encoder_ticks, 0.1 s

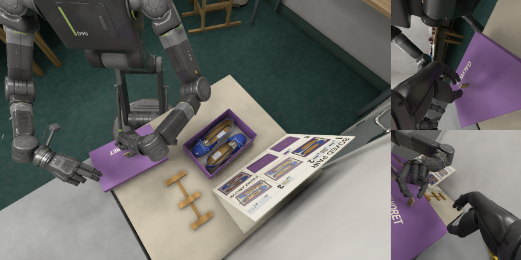R joints 34 22 -35 86 88 -48 -54, 518 0 134, 21 54 -82, 29 76 58, 46, tips 15 16 124, 24 78 125, 6 78 126, -10 40 66, -21 39 59. L joints 33 26 -29 90 87 -98 -123, 415 94 97, 28 -49 -82, 86 50 -1, 20, tips 15 -29 125, 24 -64 126, 6 -64 125, -10 -40 66, -22 -39 60. Torso joints 351. Base. Camera 689 354 902, -42 1 -91, -1 100 1
2435,2295,1651,3021,3044,1502,1435,46,15,16,124,24,78,125,6,78,126,-10,40,66,-21,39,59,2429,2341,1715,3074,3042,934,654,20,15,-29,125,24,-64,126,6,-64,125,-10,-40,66,-22,-39,60,351,0,0,2048

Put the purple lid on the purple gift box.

2435,2295,1651,3021,3044,1502,1435,47,15,16,124,24,78,125,6,77,125,-10,40,66,-22,39,59,2420,2335,1706,3052,3028,949,628,8,15,-36,125,24,-58,126,6,-59,125,-10,-41,66,-21,-39,60,351,0,0,2048
